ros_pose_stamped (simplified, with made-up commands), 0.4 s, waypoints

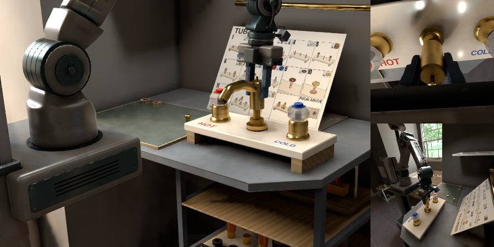R 532 -176 159, -11 1 -99, -5 -100 0, 38. Base. Camera -558 -961 496, 69 66 -30, 68 -73 -4
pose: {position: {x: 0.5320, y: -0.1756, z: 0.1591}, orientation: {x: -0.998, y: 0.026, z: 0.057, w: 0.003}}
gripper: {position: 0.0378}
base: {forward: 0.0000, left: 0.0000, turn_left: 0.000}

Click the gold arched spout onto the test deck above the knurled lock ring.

pose: {position: {x: 0.5320, y: -0.1756, z: 0.1491}, orientation: {x: -0.999, y: 0.022, z: 0.050, w: 0.006}}
gripper: {position: 0.0003}
base: {forward: 0.0000, left: 0.0000, turn_left: 0.001}
